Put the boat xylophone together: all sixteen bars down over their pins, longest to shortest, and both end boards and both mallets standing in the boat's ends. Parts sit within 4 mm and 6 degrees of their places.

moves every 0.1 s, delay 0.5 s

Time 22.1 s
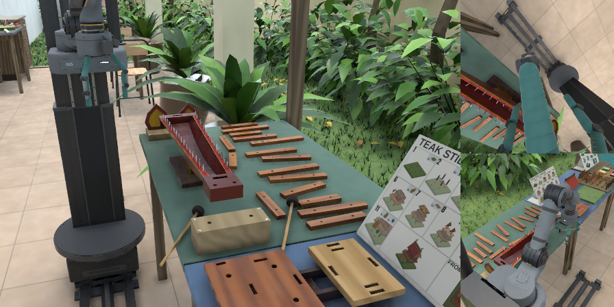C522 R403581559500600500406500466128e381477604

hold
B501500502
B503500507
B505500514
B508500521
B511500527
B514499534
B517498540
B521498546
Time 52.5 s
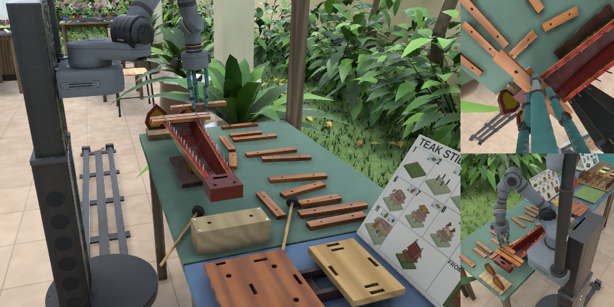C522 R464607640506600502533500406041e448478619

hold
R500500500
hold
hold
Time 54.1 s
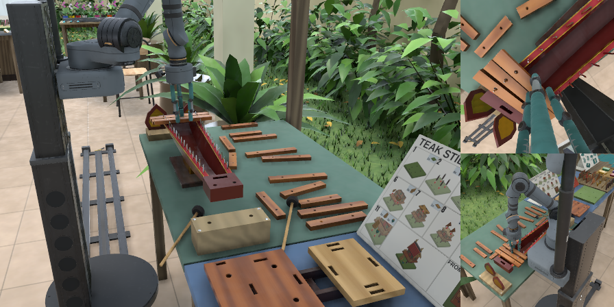C522 R454617630504600501532500405041e444486615

hold
hold
R500497500
R500491500
R506486496500500500507
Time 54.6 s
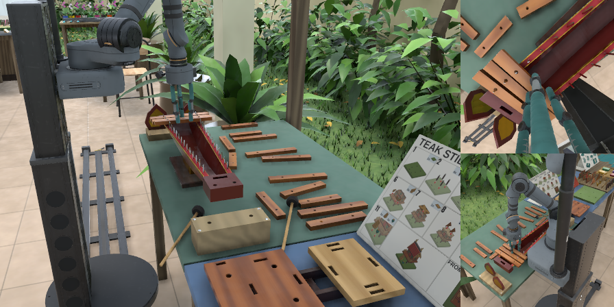C522 R454617630504600501532500405049e444486615

R516483489e507485483
R528484481e512488475
R537488474500501500500e519494473
R542493471500501499500e522496475
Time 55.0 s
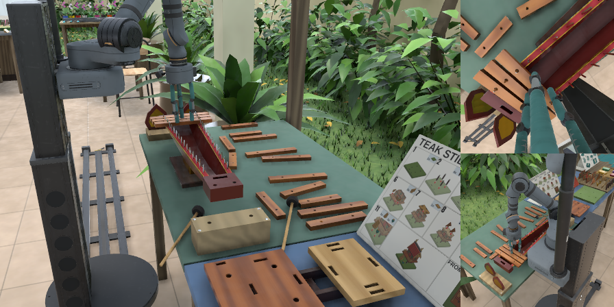C522 R454615630504600501532500405049e444485614

R544496471e522500475
R544499471
R544500470
R543504470
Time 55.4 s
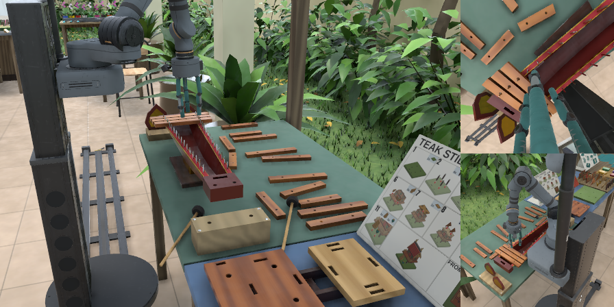C522 R467608621504600502531500405056e449480605

R543508471500500498500
R543512472
R542515471
R541517472499501498500
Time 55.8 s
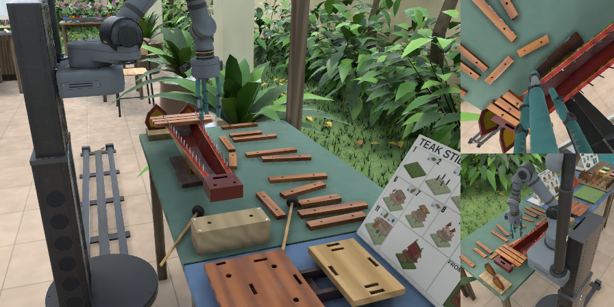C522 R486608609504600502531501405056e459481595

R540519473
R540519473
R541519473
R541520473500500498500
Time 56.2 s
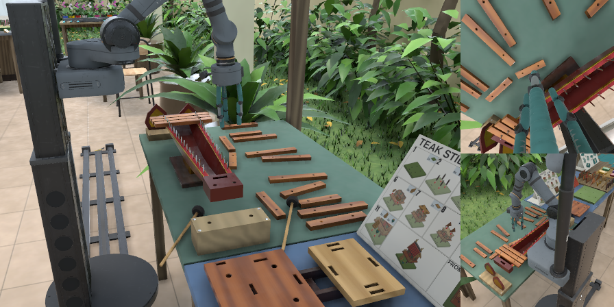C522 R505614597505600503530501405056e470488586

R540520473
R540519473
R540519474500501498500
R539519475
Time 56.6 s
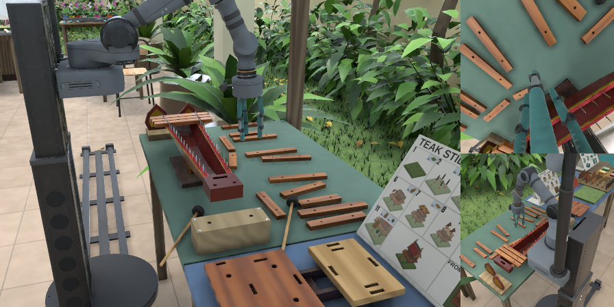C522 R521621587506600502530500405056e481500579

R536517477
R529514483
R519509489
R510505494
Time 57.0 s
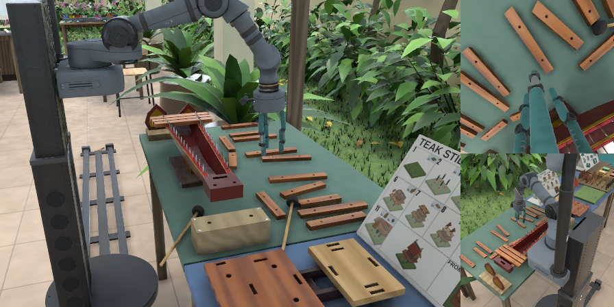C522 R540630574507600503529501404056e490516572

hold
R502500500
hold
hold
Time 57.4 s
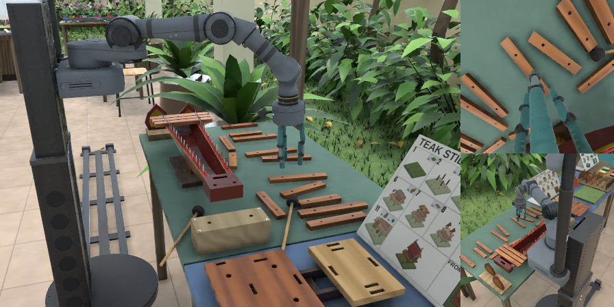C522 R550635568507600503529501404056e494532569

B500497500
B500487500
B500474500
B500461500
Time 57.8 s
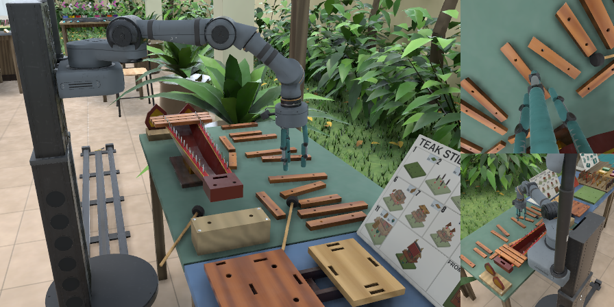C522 R551636567508600503529500404056e494533569

B500450499
B500442499
B500439500
B500439500
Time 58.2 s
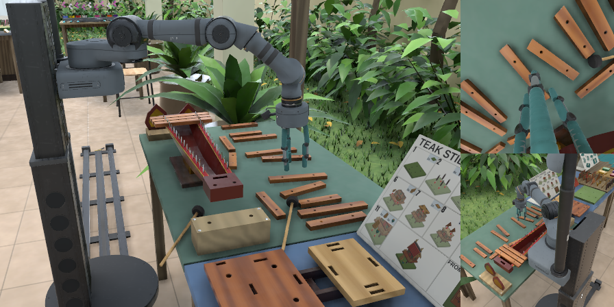C522 R553635563508600502529500404056e496533564

B500442500
B500449499
B500458499
B500470500
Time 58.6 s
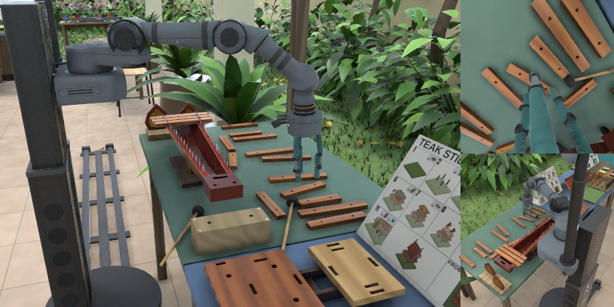C522 R562636536508600503529500404056e504533541

B500483500
hold
hold
hold
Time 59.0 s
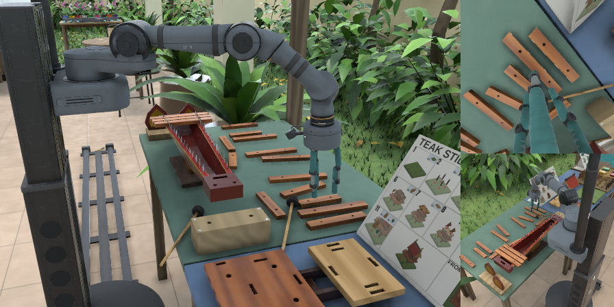C522 R569636515508600503529501404056e511533519

hold
hold
hold
hold
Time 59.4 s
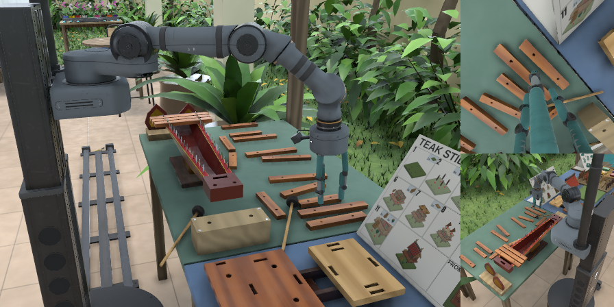C522 R569636513508600503529500404056e512533515

hold
R500506500
R500514501
R500522502
